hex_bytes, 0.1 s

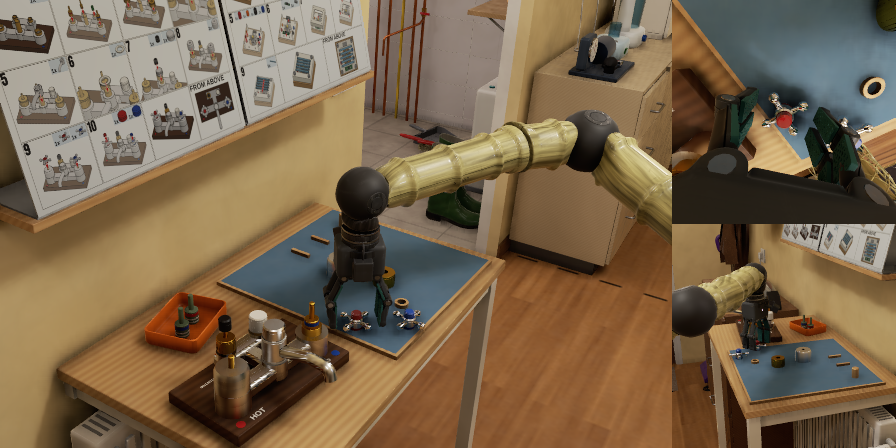R 58 742 1090, 0 100 0, 99 0 12, 73. Base. Camera 781, 1 46 89, 100 -3 0

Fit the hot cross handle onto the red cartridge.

7FA8018038008008005A5800800800
